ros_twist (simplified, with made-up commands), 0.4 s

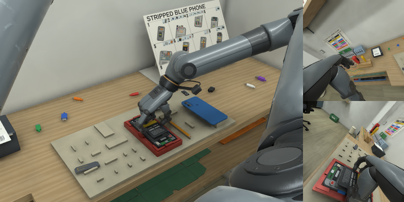R 460 -302 48, 1 -1 -100, 61 80 0, 32, tips 17 13 110, 27 79 110, 6 45 64, -14 42 56. L 516 194 447, 0 0 -100, -100 0 0, 96, tips 17 13 122, 29 -106 123, 6 -107 125, -18 -107 121. Base. Camera 125 413 662, 36 -76 -55, -90 -43 1

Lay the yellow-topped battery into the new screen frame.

right_twist: {linear: {x: -0.002, y: 0.000, z: -0.009}, angular: {x: 0.00, y: 0.00, z: 0.00}}
right_gripper: {position: 0.017}
right_thumb: {thumb_x: 0.000, thumb_y: 0.000, thumb_z: 0.000}
right_index: {index_x: 0.000, index_y: 0.000, index_z: 0.000}
right_middle: {middle_x: 0.000, middle_y: 0.000, middle_z: 0.000}
right_ring: {ring_x: 0.000, ring_y: 0.000, ring_z: 0.000}
left_twist: {linear: {x: 0.000, y: 0.000, z: 0.000}, angular: {x: 0.00, y: 0.00, z: 0.00}}
left_gripper: {position: 0.096}
left_thumb: {thumb_x: 0.000, thumb_y: 0.000, thumb_z: 0.000}
left_index: {index_x: 0.000, index_y: 0.000, index_z: 0.000}
left_middle: {middle_x: 0.000, middle_y: 0.000, middle_z: 0.000}
left_ring: {ring_x: 0.000, ring_y: 0.000, ring_z: 0.000}
cmd_vel: {linear: {x: 0.000, y: 0.000}, angular: {z: 0.000}}
